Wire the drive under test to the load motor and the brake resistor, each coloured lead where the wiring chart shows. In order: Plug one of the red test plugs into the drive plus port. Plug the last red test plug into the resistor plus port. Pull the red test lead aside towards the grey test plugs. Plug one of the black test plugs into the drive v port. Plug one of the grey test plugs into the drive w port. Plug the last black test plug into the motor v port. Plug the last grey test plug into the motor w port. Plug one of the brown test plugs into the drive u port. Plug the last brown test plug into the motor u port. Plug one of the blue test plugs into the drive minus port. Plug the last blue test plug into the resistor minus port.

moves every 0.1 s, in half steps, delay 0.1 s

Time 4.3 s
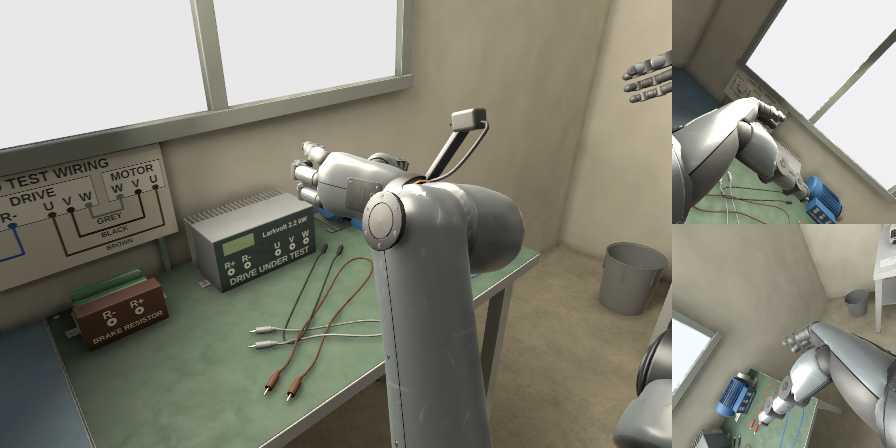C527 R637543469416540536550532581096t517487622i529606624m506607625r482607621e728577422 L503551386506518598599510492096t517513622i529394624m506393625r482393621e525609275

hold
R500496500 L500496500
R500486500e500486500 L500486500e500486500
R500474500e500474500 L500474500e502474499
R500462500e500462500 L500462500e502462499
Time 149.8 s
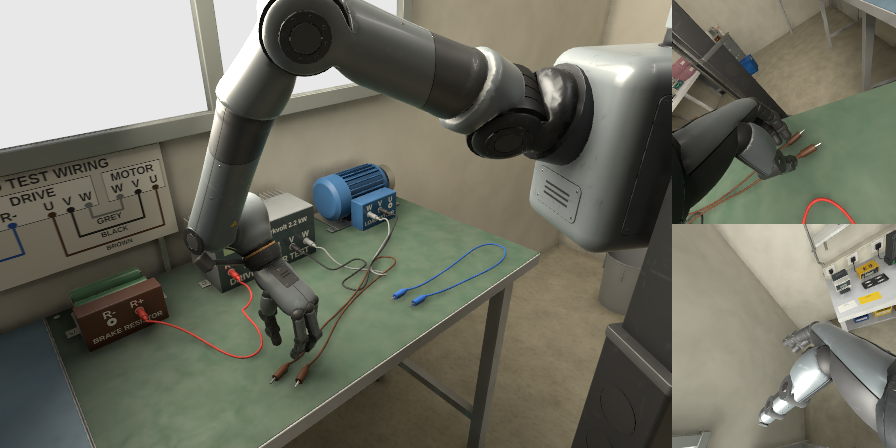C527 R671505511438540567578532554096t517487622i529606623m506607625r482607621e735540431 L475632395493600495415496552027t517475623i525432625m506432624r487459567e491509383

L499504498t500498500i500502500m500501500
L495510493t501493499i500504499m500503499r500500499
L491518488t500498500i500502500m500501500r500501500
L488524485t500493498i500504499m500503499r500500498
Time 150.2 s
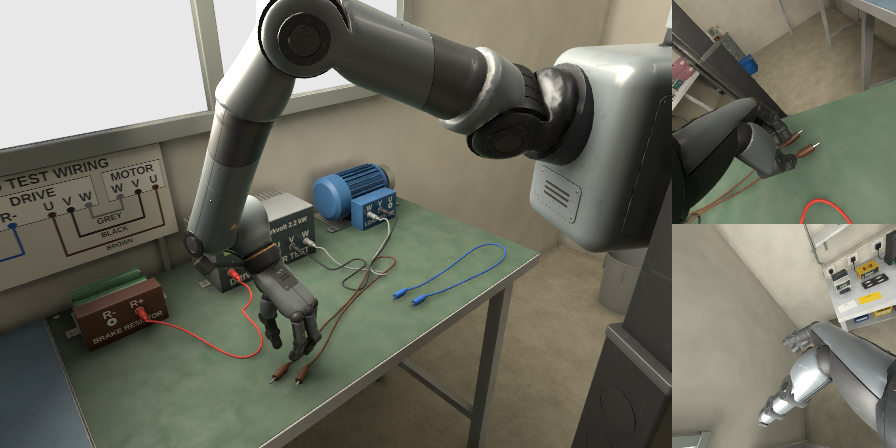C527 R671505511438540567578532554096t517487622i529606623m506607625r482607621e735540431 L474634393493600495415497552020t517471623i525435624m506433624r487459566e490511383

L491530488t500502501i500499501m500500501r500500501
L493532492t500500501i500501501m500501501r500500501
L497532497t500501500i500501500m500500501r500500501
L499526498t500493499i500505499m500504499r500500498
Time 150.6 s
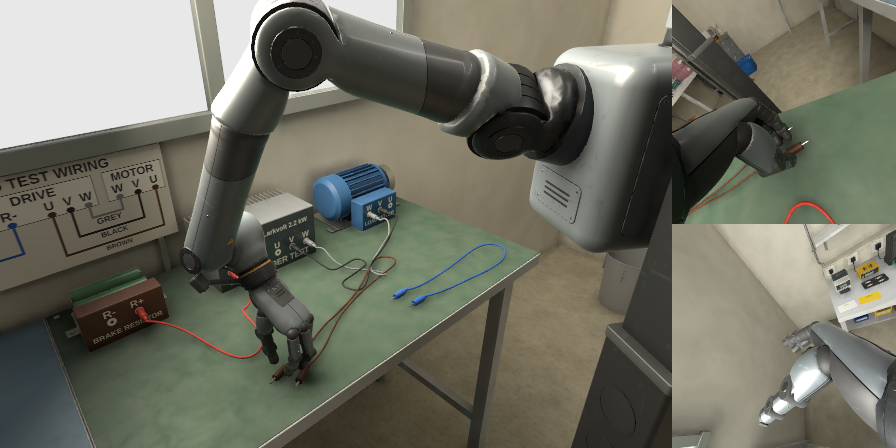C527 R671505511438540567578532554096t517487622i529606623m506607625r482607621e735540431 L473640392493600495415497552019t517471624i525436625m506435625r487460567e487515386

L502518499t500499500i500500499m500502500r500501500
L500520500t500500501i500502500m500501501r500500501
L499520503t500498500i500504500m500500502r500500501
Lt500496500i500504500m500500502
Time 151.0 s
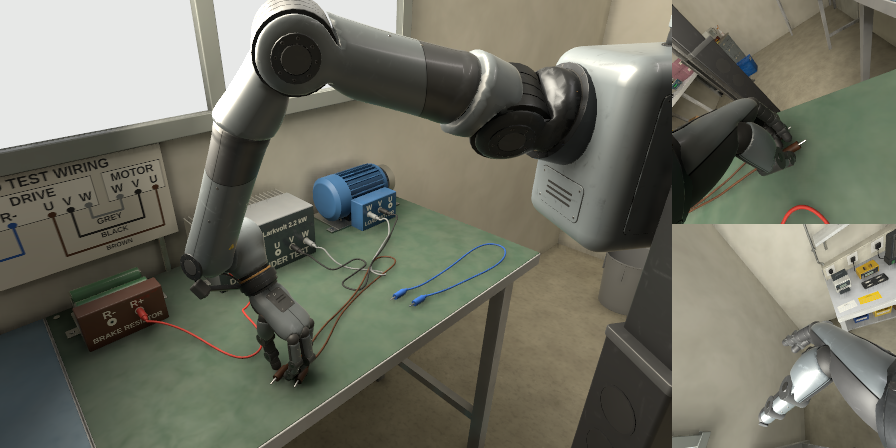C527 R672505511438540567578532554096t517487622i529606623m506607625r482607621e735540431 L473641391494600495415498552011t517468624i525439624m506442622r487460567e487516387

Lt500495500i500505500
Lt500501500i500504500m500493503
Li500504500
L500512500501500502500t500494498i500501499m500499501
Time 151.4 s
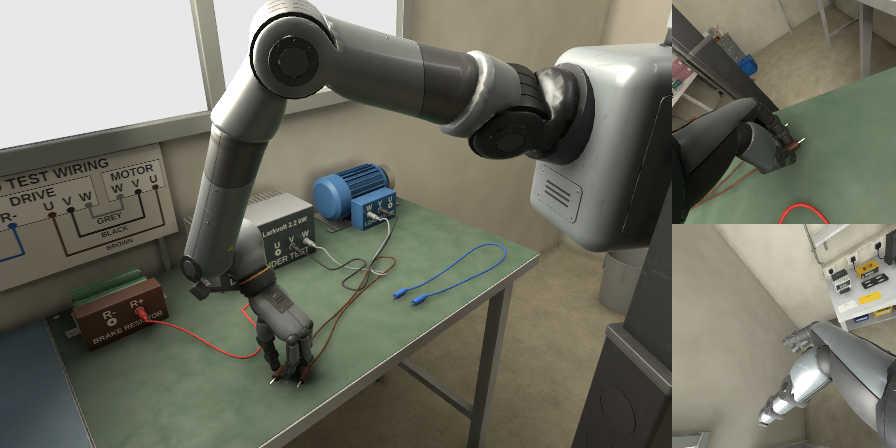C527 R672505511438540567578532554096t517487622i529606623m506607625r482607621e735540431 L473642391494600495415497552010t517469624i524443625m506441623r487460567e487517387

L499512503t501487497i500502499m500503500r500500498
Lt502481495i500504498m500505499r500500497
Lt502482495i499506498m500505499r500500497
Li499507498r500500497
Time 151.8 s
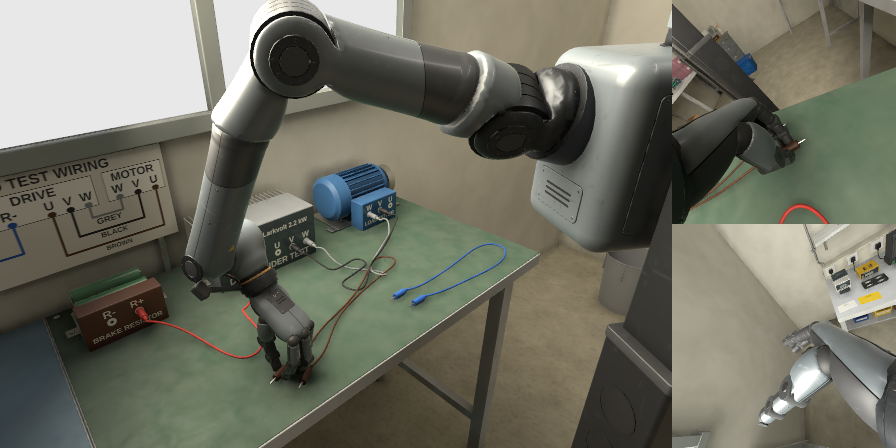C527 R672505511438540567578532554096t517487622i529606623m506607625r482607621e735540431 L473642391493600495415497552007t517466623i524443624m506443623r487460564e487517387

L499508503r500500497
L499504503r500500497
L499494503501502502500
L500482506501504502500i499508497m500505498r500500497
